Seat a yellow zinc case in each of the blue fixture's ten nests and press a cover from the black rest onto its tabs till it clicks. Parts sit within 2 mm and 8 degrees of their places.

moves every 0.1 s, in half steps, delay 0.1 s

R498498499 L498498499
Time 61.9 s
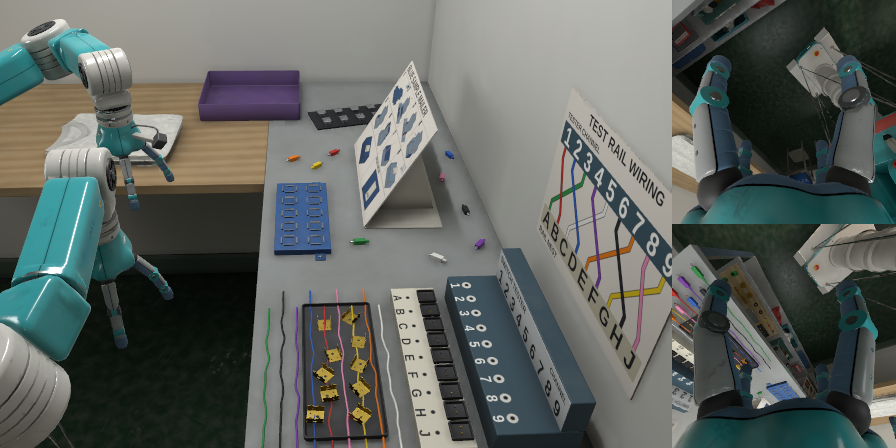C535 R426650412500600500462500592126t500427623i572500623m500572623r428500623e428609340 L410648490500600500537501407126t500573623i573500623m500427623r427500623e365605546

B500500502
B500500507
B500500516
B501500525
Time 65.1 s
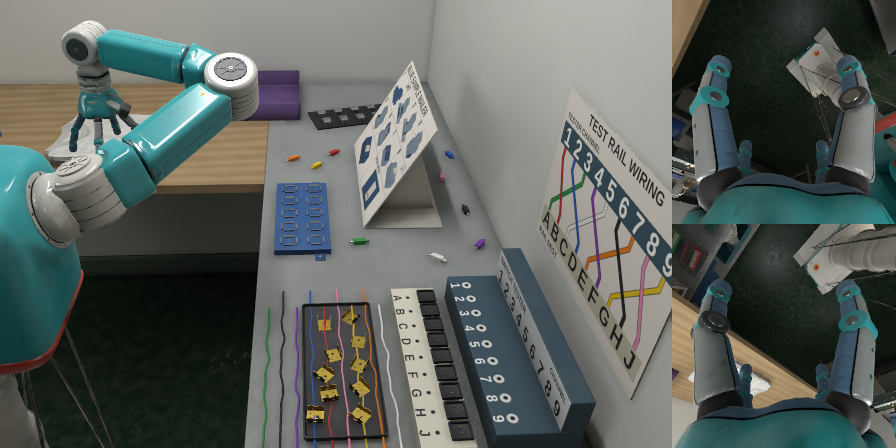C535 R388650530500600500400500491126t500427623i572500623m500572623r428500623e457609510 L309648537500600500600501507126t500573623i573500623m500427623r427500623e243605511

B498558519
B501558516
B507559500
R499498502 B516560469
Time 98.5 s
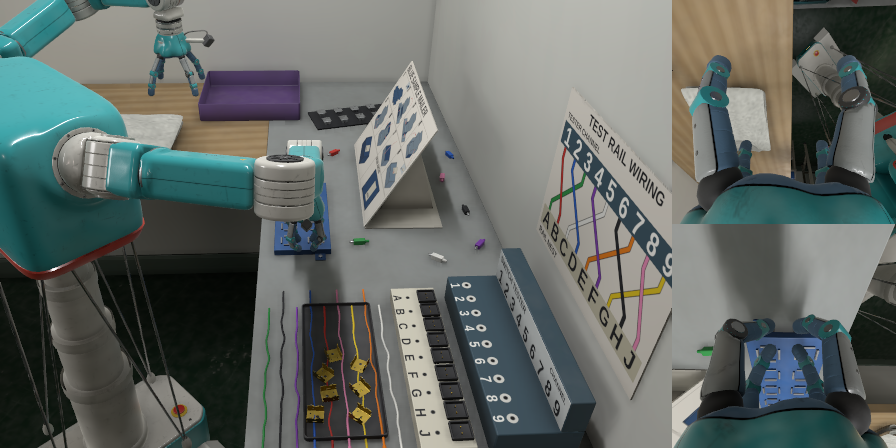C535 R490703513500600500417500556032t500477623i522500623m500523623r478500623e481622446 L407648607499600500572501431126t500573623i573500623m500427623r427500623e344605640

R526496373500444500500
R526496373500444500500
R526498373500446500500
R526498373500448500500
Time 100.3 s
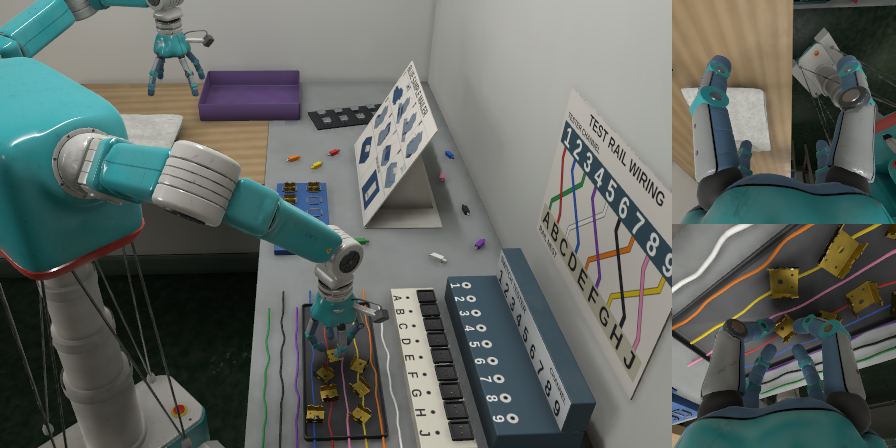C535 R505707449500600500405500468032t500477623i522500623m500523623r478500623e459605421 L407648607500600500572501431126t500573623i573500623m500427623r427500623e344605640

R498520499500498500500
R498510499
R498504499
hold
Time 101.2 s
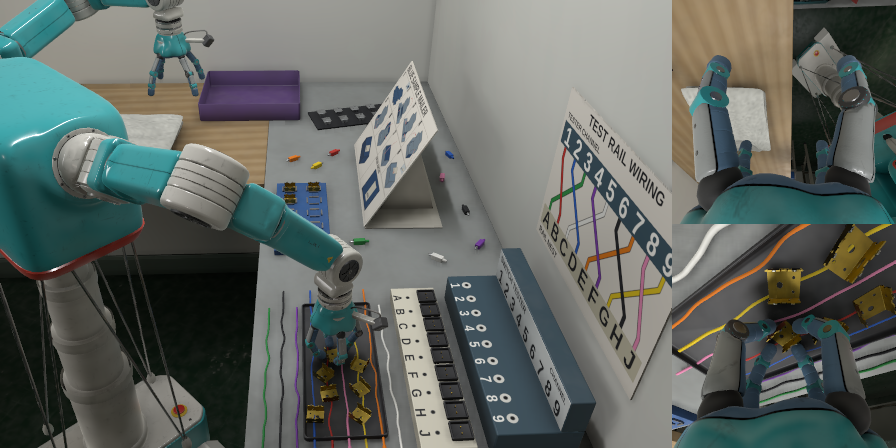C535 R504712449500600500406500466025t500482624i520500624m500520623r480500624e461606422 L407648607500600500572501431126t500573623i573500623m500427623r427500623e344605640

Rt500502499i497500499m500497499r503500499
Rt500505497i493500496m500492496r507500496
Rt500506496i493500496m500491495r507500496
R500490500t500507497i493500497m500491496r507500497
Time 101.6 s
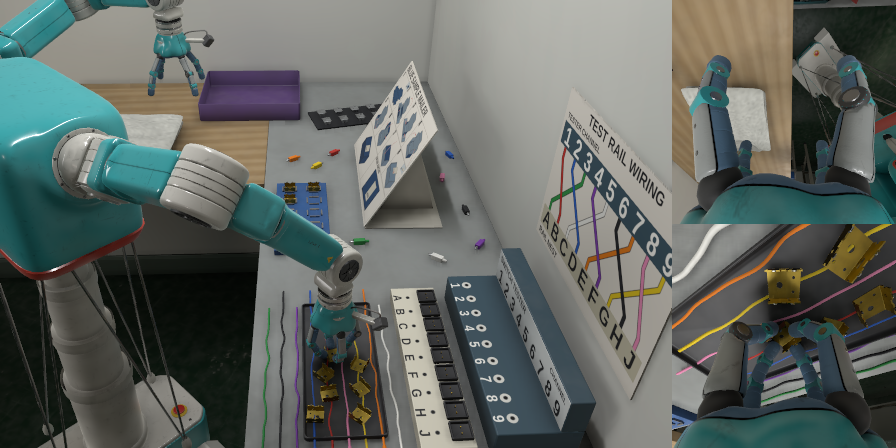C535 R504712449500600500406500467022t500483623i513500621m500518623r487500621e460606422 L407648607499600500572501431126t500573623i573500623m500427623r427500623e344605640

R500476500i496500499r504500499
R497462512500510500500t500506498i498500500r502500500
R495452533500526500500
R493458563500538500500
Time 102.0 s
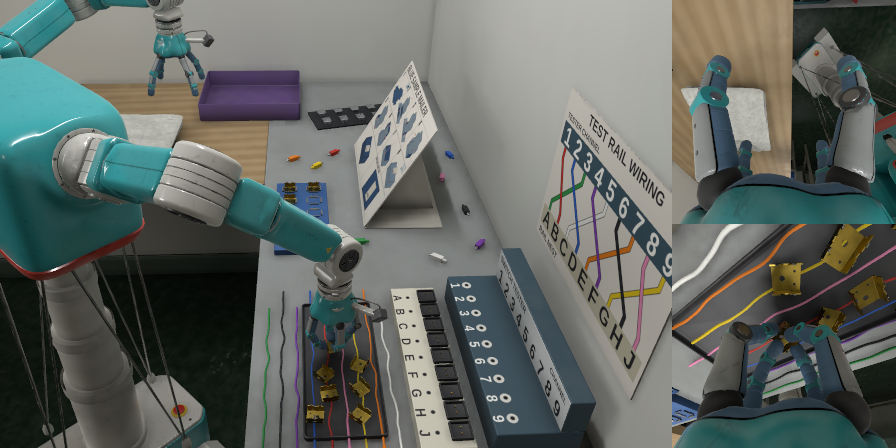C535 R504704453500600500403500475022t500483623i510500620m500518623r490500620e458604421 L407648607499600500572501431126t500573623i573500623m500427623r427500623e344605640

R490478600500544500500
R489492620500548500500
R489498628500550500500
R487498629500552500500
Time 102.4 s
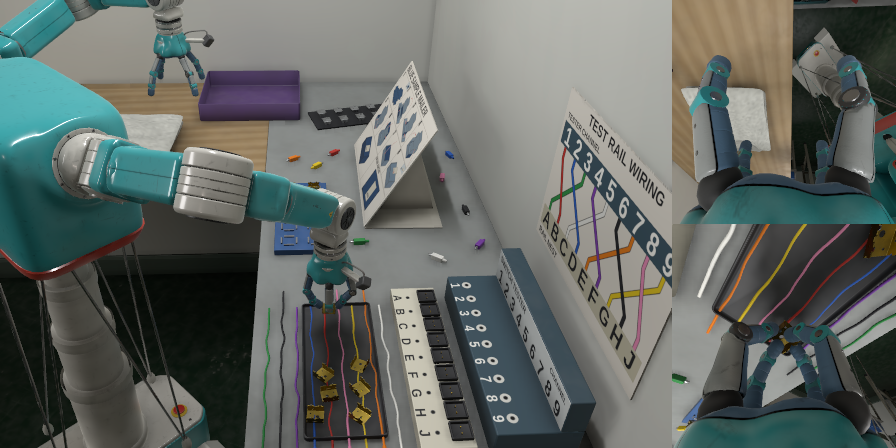C535 R501702477500600500401500511022t500483623i510500620m500518623r490500620e466609427 L407648607499600500572501431126t500573623i573500623m500427623r427500623e344605640

R486498631500554500500
R487498629500554500500e561544570
R489498630500556500500e559542584
R489498630500556500500e554542595
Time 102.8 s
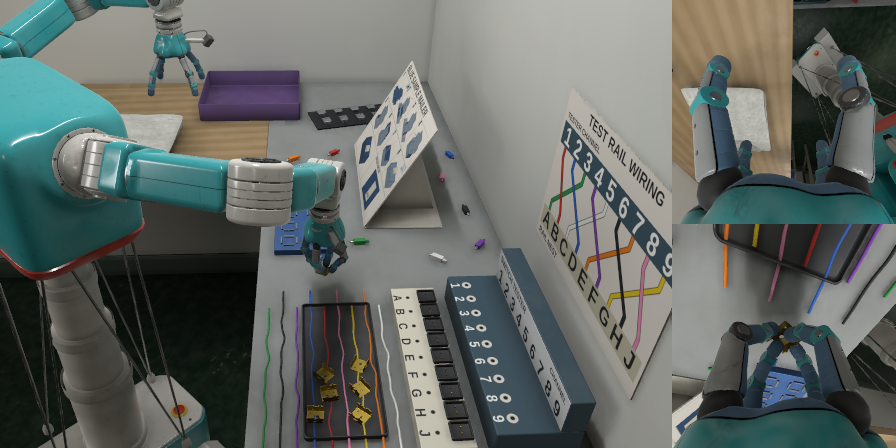C535 R498702507500600500413500550022t500483623i510500620m500518623r490500620e479619442 L407648607500600500572501431126t500573623i573500623m500427623r427500623e344605640

R487498629500556500500e545540601
R487498629501556498500e536534607
R486498628501554498500
R487496629500554500500
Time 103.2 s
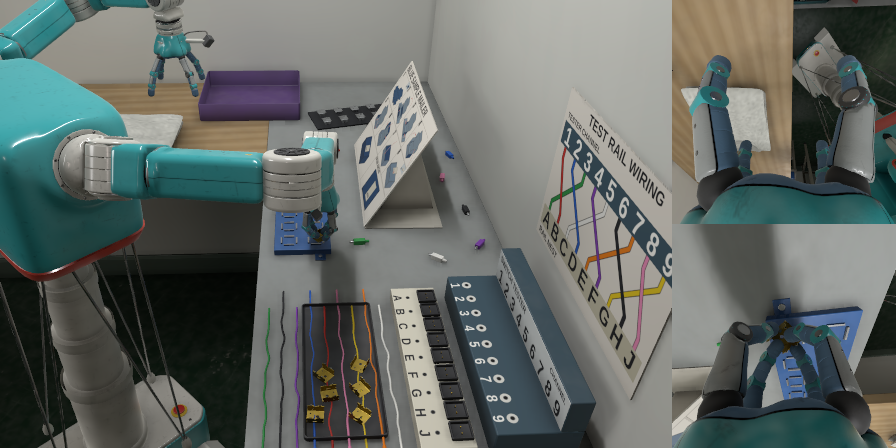C535 R495702536500600500441500581022t500483623i510500620m500518623r490500620e488627466 L407648607499600500572501431126t500573623i573500623m500427623r427500623e344606639

R487496629500552500500
R488498625501548498500
R487498619501546498500
R490500604502542501500
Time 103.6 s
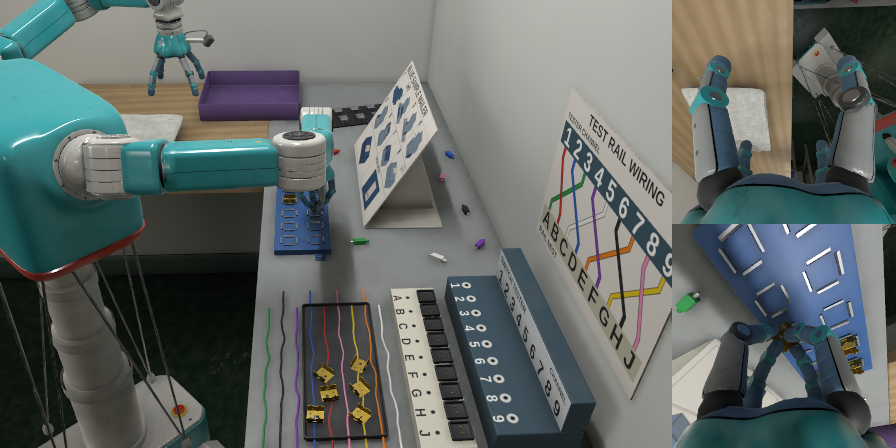C535 R493702560500600499471501596022t500483623i510500620m500518623r491500620e488632486 L407648607500600500572501431126t500573623i573500623m500427623r427500623e344605639

R490506583502536501500
R493512553501524498500
R497514522501510498500
R499512504501502498500
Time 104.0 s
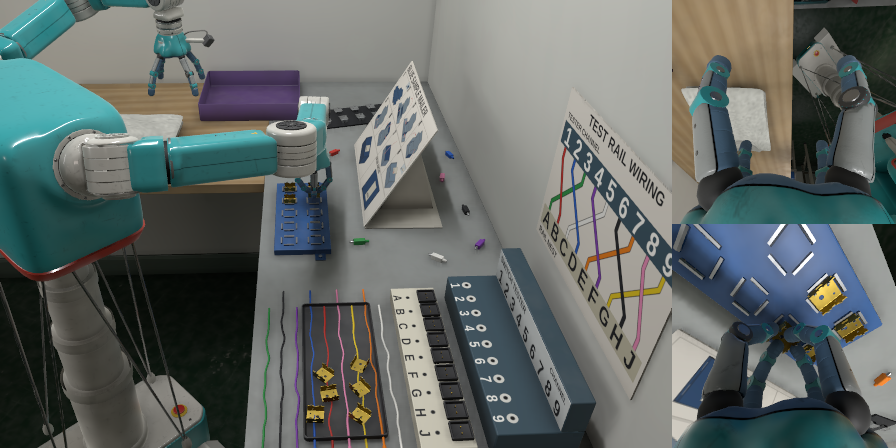C535 R491705577500600500494500600022t500483623i510500620m500518623r491500620e483637506 L407648607500600500572501431126t500573623i573500623m500427623r427500623e344605639

hold
hold
hold
hold
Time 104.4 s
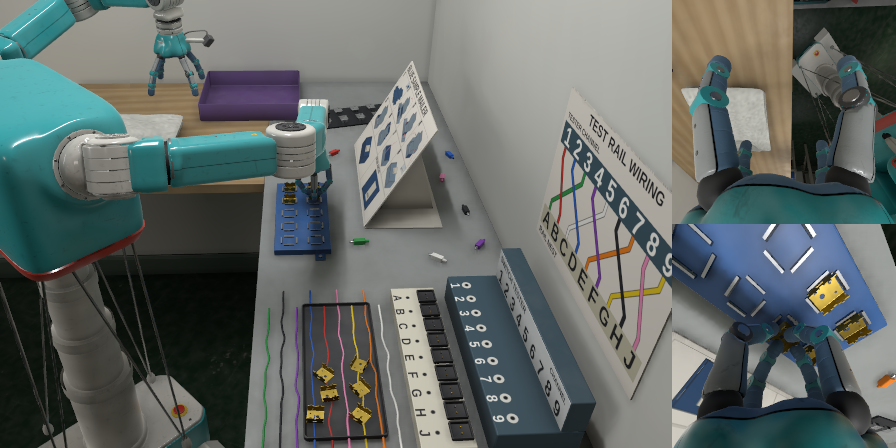C535 R491706577500600500494500600022t500483623i510500620m500518623r491500620e483637506 L407648607499600500572501431126t500573623i573500623m500427623r427500623e344605639

hold
hold
R498502499
R499508497
R499510497
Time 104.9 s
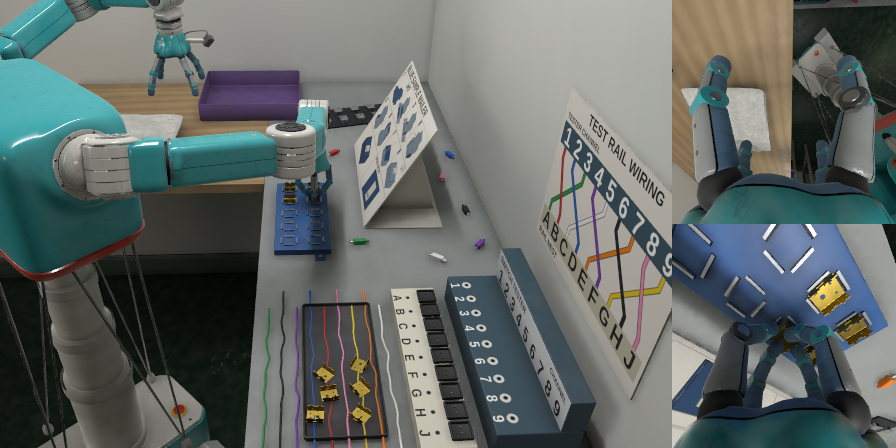C535 R491707577500600500494500600022t500483623i510500620m500518623r491500620e483638506 L407648607499600500572501431126t500573623i573500623m500427623r427500623e344605639

R498508499
R498504499
R498502499
hold
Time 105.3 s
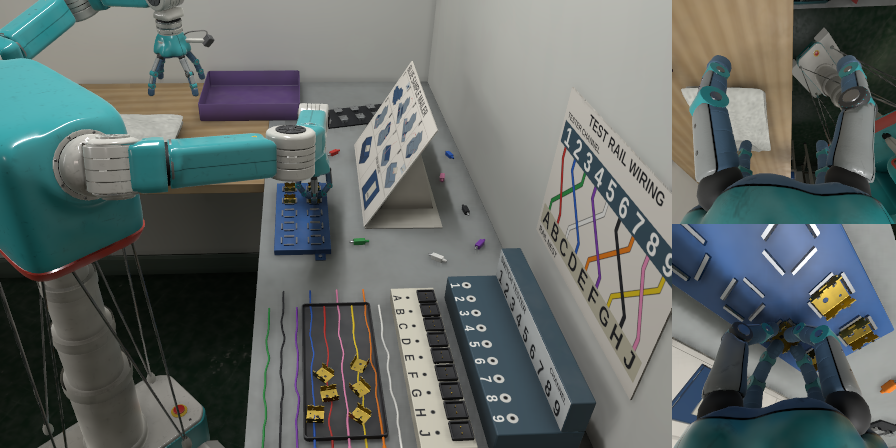C535 R491709577500600500494500600022t500483623i510500620m500518623r491500620e483639506 L407648607499600500572501431126t500573623i573500623m500427623r427500623e344605639

hold
Rt500505498m500494498
Rt500502499m500498499
Rt500499500i501500500m500501500r499500500
Rt500498500i502500500m500502500r498500500
Rt500497500i504500500m500504500r496500500
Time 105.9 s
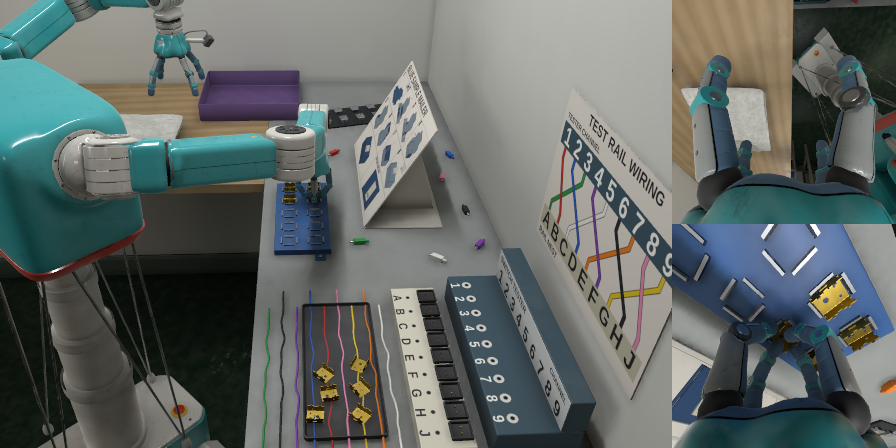C535 R491709577500600500494500600024t500481624i510500620m500519622r490500620e483639506 L407648607499600500572501431126t500573623i573500623m500427623r427500623e344605639

Rt500496499i505500500m500505500r495500500
Rt500497500
Ri506500502m500502501r494500502
R499494497i506500502m500500501r494500502
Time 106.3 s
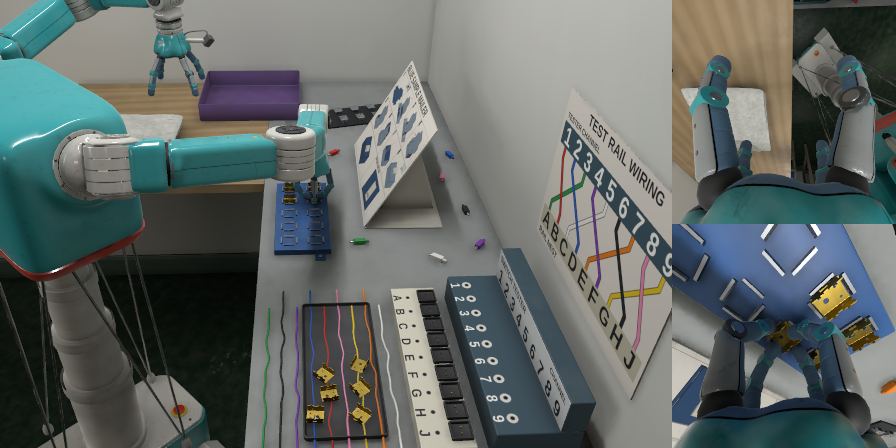C535 R491709577500600500494500600032t500478623i515500620m500523622r486500620e483639506 L407648607499600500572501431126t500573623i573500623m500427623r427500623e344605639

R499484497i506500503r494500503
R500472493500498500500i505500502r495500502
R503470471500492500500e511476469
R509474441500484500500e519474440
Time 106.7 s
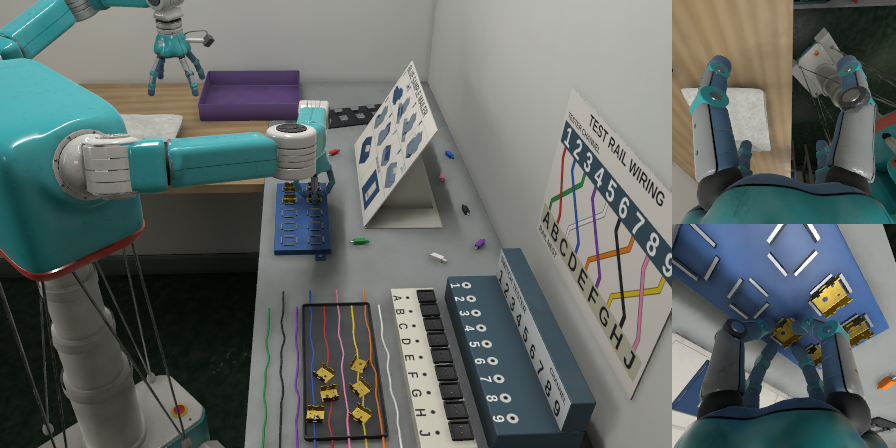C535 R492705574500600500491500600032t500477623i521500623m500523623r479500623e484636503 L407648607499600500572500431126t500573623i573500623m500427623r427500623e344605639

R514482411500478500500e522478414
R518492391500474500500e520482400
R517498381499472502500
R519496380499472502500
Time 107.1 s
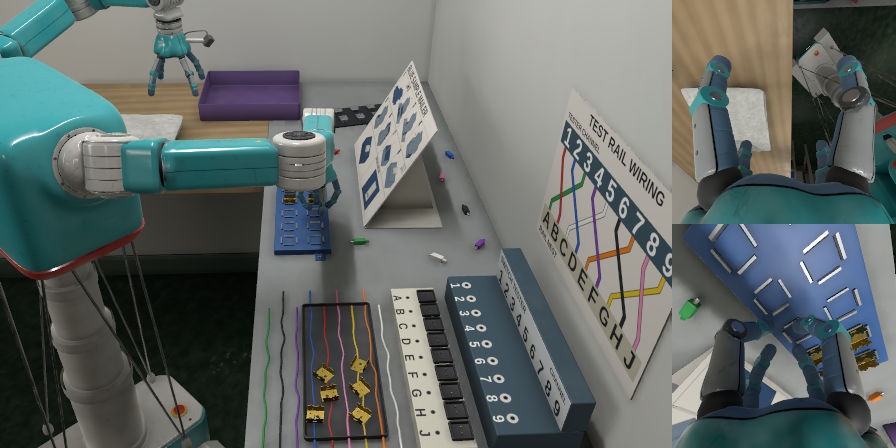C535 R496703552500600500472500596032t500477623i522500623m500523623r478500623e488631481 L407648607499600500572500431126t500573623i573500623m500427623r427500623e344605640

R520496378500472500500
R520496378500472500500
R519498375500472500500
R519498375500470500500
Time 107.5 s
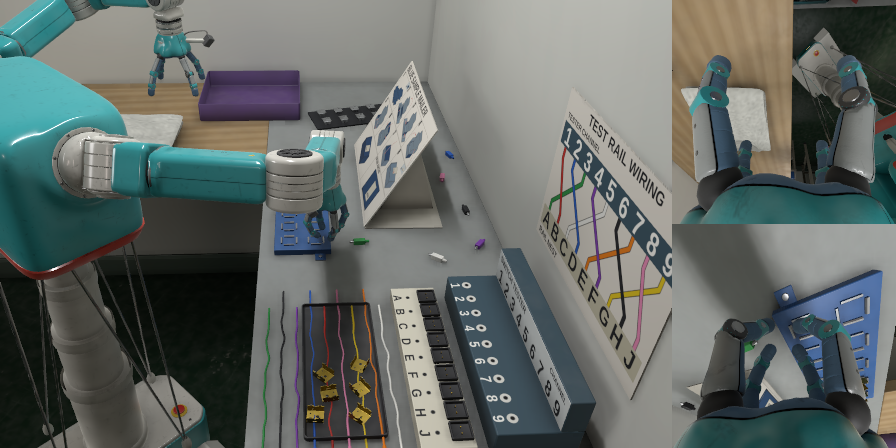C535 R501703524500600500452500588032t500477623i522500623m500523623r478500623e486626457 L407648607499600500572501431126t500573623i573500623m500427623r427500623e344605640

R520496378499470502500
R520496378499470502500
R520498378500470500500
R521498376500470500500
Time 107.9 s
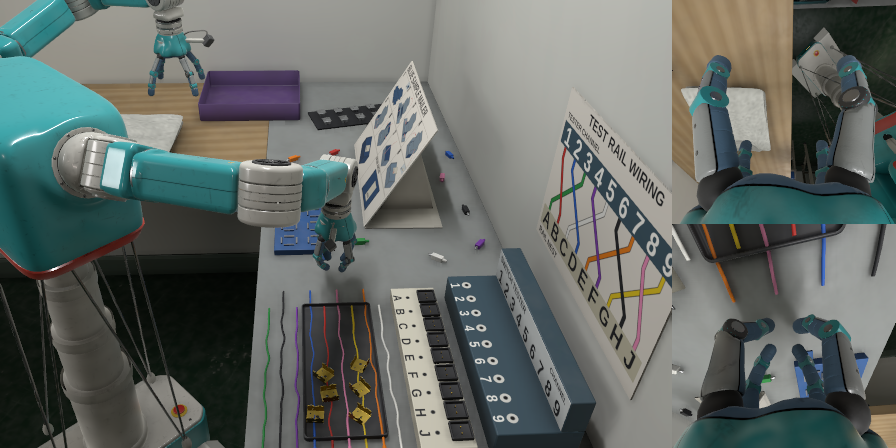C535 R506703497500600500433500574032t500477623i522500623m500523623r478500623e477618438 L407648607499600500572501431126t500573623i573500623m500427623r427500623e344605640

R520496378500470500500
R520496378500470500500
R521498376500472500500
R521498379500472500500
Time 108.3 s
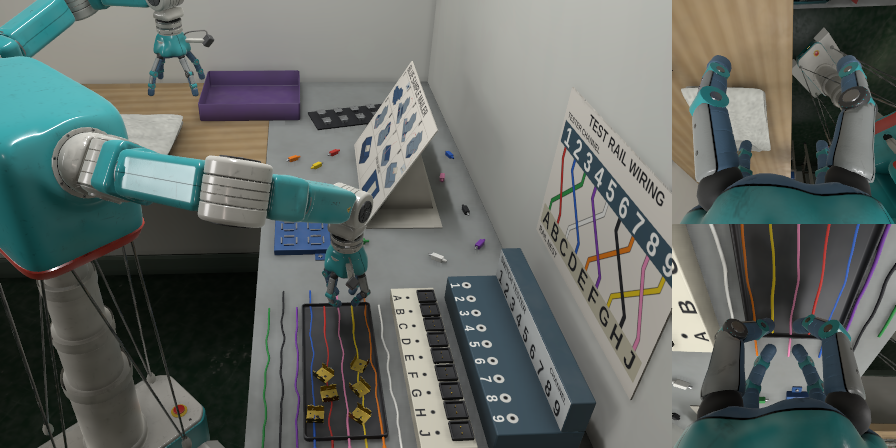C535 R511703470500600500419500558032t500477623i522500623m500523623r478500623e467610427 L407648607499600500572501431126t500573623i573500623m500427623r427500623e344605640

R520498385500474500500
R517500396500476500500
R514506415500478500500
R510514439498482499500
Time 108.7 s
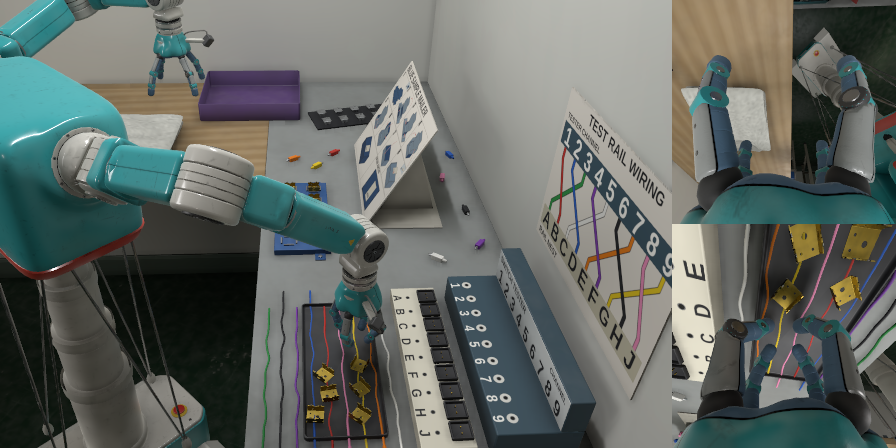C535 R515704448499600500409499542032t500477623i522500623m500523623r478500623e462606424 L407648607500600500572501431126t500573623i573500623m500427623r427500623e344605640

R505516467
R500514490500498500500
R498508499
hold
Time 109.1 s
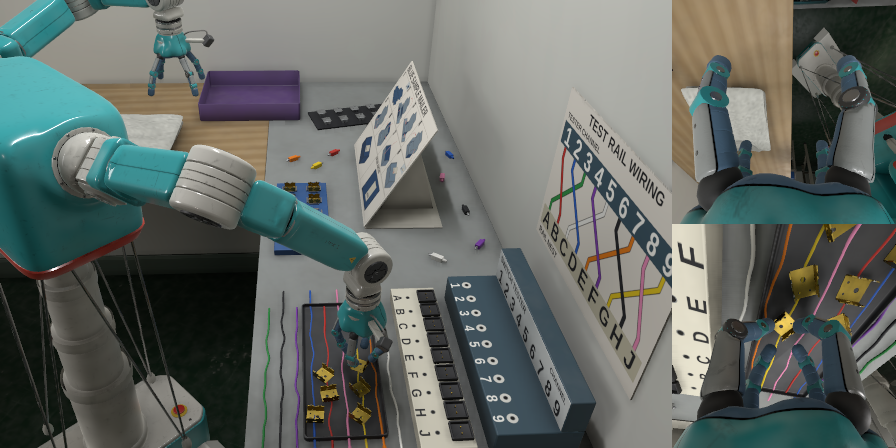C535 R516707443500600500408500539032t500477623i522500623m500523623r478500623e463607424 L407648607499600500572501431126t500573623i573500623m500427623r427500623e344605640

hold
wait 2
R501510498501504498500
R502522497501506498500
R501520496500504500500
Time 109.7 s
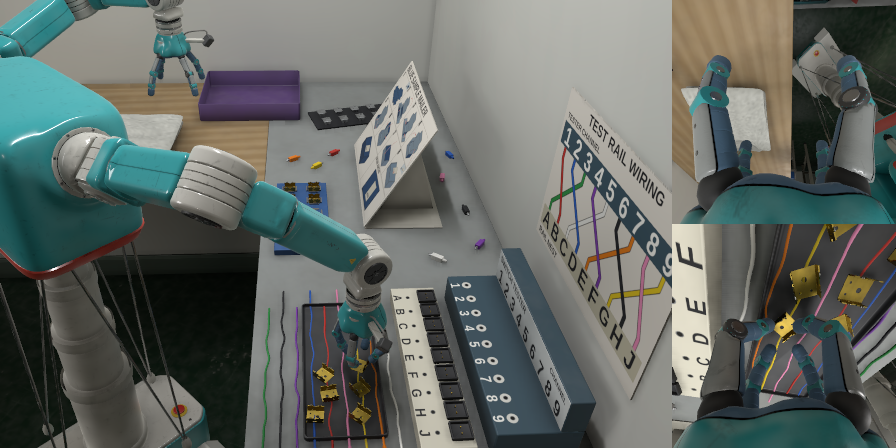C535 R516709443500600500408500540032t500477623i522500623m500523623r478500623e464609424 L407648607500600500572501431126t500573623i573500623m500427623r427500623e344605640

R499512497
hold
hold
hold
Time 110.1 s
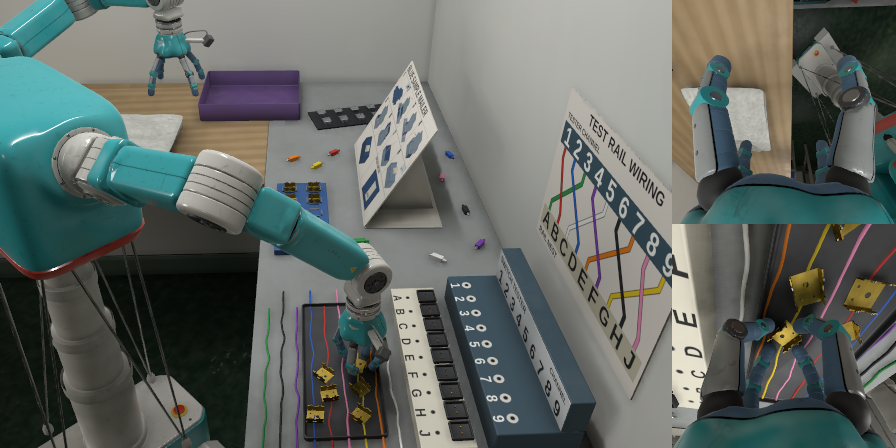C535 R517712443500600500409500541032t500477623i522500623m500523623r478500623e465610425 L407648607500600500572501431126t500573623i573500623m500427623r427500623e344605640

Rt500506500i496500500m500495500r504500500
hold
Rt500506500i495500500m500494500r505500500
Rt500502499i499500500m500498499r501500500
Rt500504498i495500498m500494497r505500498
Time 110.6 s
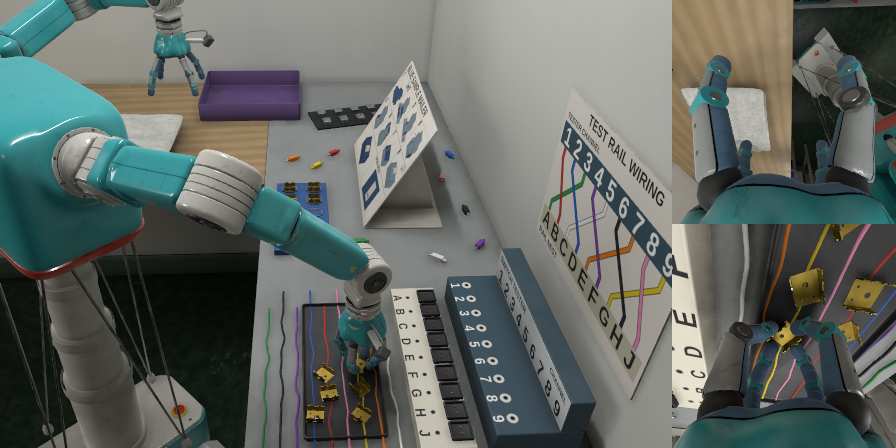C535 R516712443500600500409500541024t500482624i518500623m500519624r482500623e465610425 L407648607499600500572501431126t500573623i573500623m500427623r427500623e344605640

Rt500506496i493500496m500491495r507500496
R498492499t500506497i494500497m500491496r506500497
R498478499t500507497i496500498r504500498
R495462511500506500500
